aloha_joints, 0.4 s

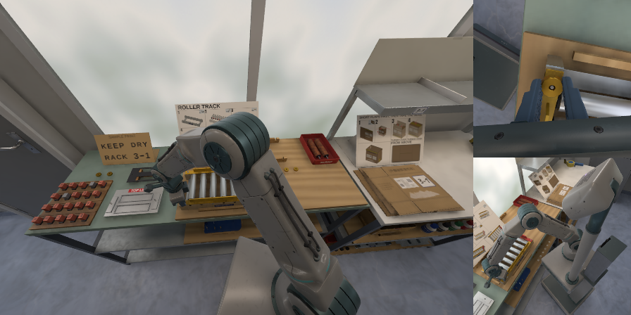R joints -60 40 16 99 -14 43 134, 232 501 89, 0 0 -100, 78 62 0, 23. Torso joints 584. Base. Head 18 48. Camera -2 175 734, 64 21 -74, 31 -95 0
[-1.039, 0.694, 0.273, 1.730, -0.250, 0.754, 2.333, 0.21, 0.584, 0.000, 0.000, 0.000, 0.314, 0.837]

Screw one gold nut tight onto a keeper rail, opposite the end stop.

[-1.019, 0.698, 0.302, 1.727, -0.278, 0.762, 2.229, 0.35, 0.584, 0.000, 0.000, 0.000, 0.314, 0.837]
